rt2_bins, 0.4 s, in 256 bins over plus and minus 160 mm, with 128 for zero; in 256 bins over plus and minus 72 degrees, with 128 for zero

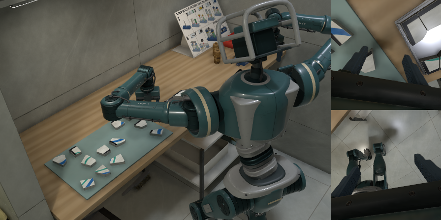R 293 -253 265, 0 0 -100, 0 -100 0, 110. L 456 274 58, 1 0 -100, -34 -94 -1, 71. Base. Camera -832 646 1033, 76 -27 -59, -37 -93 -6

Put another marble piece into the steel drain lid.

0 128 128 128 128 128 128 0 106 172 119 128 128 154 91 128 128 128
